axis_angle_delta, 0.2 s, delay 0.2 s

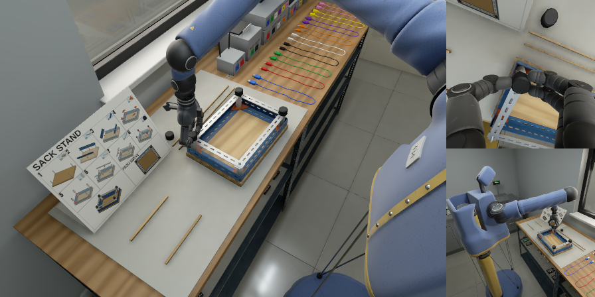R 768 -244 110, 0 0 -100, 9 -100 0, 26, tips 0 -26 158, 15 21 160, -15 24 160. Base. Camera 369 443 987, 24 -59 -77, -94 -35 -2

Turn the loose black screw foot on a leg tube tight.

position: 0.0 0.0 0.0; rotation: 0.01 0.00 -1.00 44.8; gripper: 1.1; thumb: 0.0 0.6 -0.3; index: 0.0 -0.7 -0.3; middle: 0.0 -0.7 -0.3
base: 0.0 0.0 0.0
